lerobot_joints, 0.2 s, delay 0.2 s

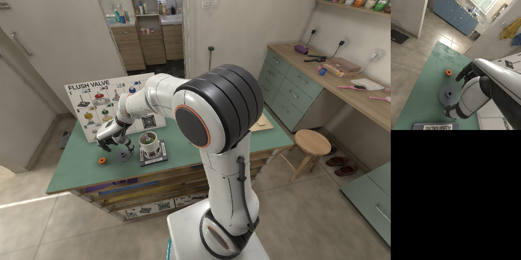R joints -23 10 115 36 40 -86, 521 318 52, 1 1 -100, 42 91 1, 60, tips 21 10 177, 21 122 178, 9 62 105, -14 57 94, -30 56 84. Torso joints 462. Camera 14 129 647, 62 -25 -75, -37 -93 0
{"j1.pos": -23.5, "j2.pos": 10.2, "j3.pos": 114.6, "j4.pos": 36.2, "j5.pos": 39.7, "j6.pos": -86.4, "grip.pos": 44, "thumb_x.pos": 21.2, "thumb_y.pos": 10.4, "thumb_z.pos": 176.8, "index_x.pos": 21.4, "index_y.pos": 122.2, "index_z.pos": 178.0, "middle_x.pos": 8.7, "middle_y.pos": 62.0, "middle_z.pos": 105.1, "ring_x.pos": -14.4, "ring_y.pos": 57.1, "ring_z.pos": 93.7, "little_x.pos": -30.1, "little_y.pos": 55.7, "little_z.pos": 84.4, "t1.pos": 462.4}

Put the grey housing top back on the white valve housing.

{"j1.pos": -23.4, "j2.pos": 10.4, "j3.pos": 115.0, "j4.pos": 37.1, "j5.pos": 39.1, "j6.pos": -87.2, "grip.pos": 38, "thumb_x.pos": 21.2, "thumb_y.pos": 18.4, "thumb_z.pos": 176.8, "index_x.pos": 21.4, "index_y.pos": 113.7, "index_z.pos": 178.0, "middle_x.pos": 8.4, "middle_y.pos": 62.2, "middle_z.pos": 104.7, "ring_x.pos": -14.5, "ring_y.pos": 57.2, "ring_z.pos": 94.0, "little_x.pos": -29.9, "little_y.pos": 55.7, "little_z.pos": 84.1, "t1.pos": 462.4}
